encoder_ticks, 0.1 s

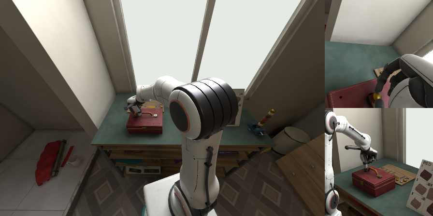R joints -10 8 115 16 24 -37, 629 151 122, 2 1 -100, 93 38 2, 4, tips 19 48 155, 31 83 158, 9 63 99, -14 59 88, -31 58 79. Torso joints 496. Base. Camera 21 132 708, 70 -22 -67, -30 -95 0
1936,2139,3356,2233,2319,1631,4,19,48,155,31,83,158,9,63,99,-14,59,88,-31,58,79,496,0,0,2048

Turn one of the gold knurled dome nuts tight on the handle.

1938,2141,3357,2236,2318,1627,0,25,52,152,26,78,155,9,63,99,-14,59,88,-30,58,79,496,0,0,2048
